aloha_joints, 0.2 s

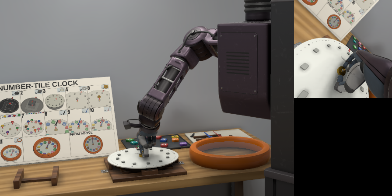R joints 94 3 -134 94 57 -71 138, 501 -5 818, 0 0 -100, 87 -50 0, 15, tips 14 20 90, 14 59 91, 6 36 62, -8 34 55, -17 32 50. Torso joints 663. Base. Camera -662 994 1276, 74 -65 -17, -67 -74 -4
[1.638, 0.051, -2.330, 1.649, 1.002, -1.231, 2.403, 0.19, 0.014, 0.020, 0.090, 0.014, 0.059, 0.091, 0.006, 0.036, 0.062, -0.008, 0.034, 0.055, -0.017, 0.032, 0.050, 0.663, 0.000, 0.000, 0.000]

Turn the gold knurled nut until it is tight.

[1.618, 0.032, -2.300, 1.599, 1.072, -1.292, 2.446, 0.10, 0.014, 0.025, 0.090, 0.014, 0.054, 0.091, 0.006, 0.036, 0.063, -0.008, 0.034, 0.055, -0.018, 0.033, 0.050, 0.663, 0.000, 0.000, 0.000]
